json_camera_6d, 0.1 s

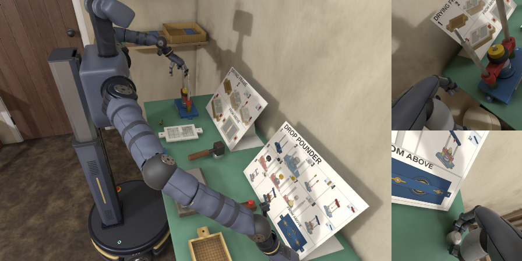R 270 440 778, -3 82 57, 96 18 -21, 18, tips 15 30 124, 24 62 125, 5 62 125, -10 40 59, -21 40 53. L -114 -357 1576, -2 79 62, -99 -12 11, 70, tips 14 -4 124, 24 -89 125, 6 -89 125, -10 -40 66, -22 -39 60. Base. Camera 837, 2 -79 -61
{"right": {"position": [0.270, 0.440, 0.778], "rotation": [0.275, -0.541, 0.795, 0.961, 0.181, -0.209], "gripper": 0.018, "thumb": [0.015, 0.030, 0.124], "index": [0.024, 0.062, 0.125], "middle": [0.005, 0.062, 0.125], "ring": [-0.010, 0.040, 0.059], "little": [-0.021, 0.040, 0.053]}, "left": {"position": [-0.114, -0.357, 1.576], "rotation": [-0.165, 0.605, -0.779, -0.986, -0.121, 0.115], "gripper": 0.070, "thumb": [0.014, -0.004, 0.124], "index": [0.024, -0.089, 0.125], "middle": [0.006, -0.089, 0.125], "ring": [-0.010, -0.040, 0.066], "little": [-0.022, -0.039, 0.060]}, "base": [0.000, 0.000, 0.000]}

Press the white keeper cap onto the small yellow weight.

{"right": {"position": [0.270, 0.432, 0.772], "rotation": [0.275, -0.541, 0.795, 0.961, 0.181, -0.209], "gripper": 0.003, "thumb": [0.017, 0.046, 0.119], "index": [0.022, 0.053, 0.122], "middle": [0.005, 0.054, 0.122], "ring": [-0.010, 0.041, 0.057], "little": [-0.021, 0.040, 0.052]}, "left": {"position": [-0.114, -0.357, 1.576], "rotation": [-0.165, 0.605, -0.779, -0.986, -0.121, 0.115], "gripper": 0.070, "thumb": [0.014, -0.003, 0.124], "index": [0.024, -0.089, 0.125], "middle": [0.006, -0.089, 0.125], "ring": [-0.010, -0.040, 0.065], "little": [-0.021, -0.039, 0.060]}, "base": [0.000, 0.000, 0.000]}
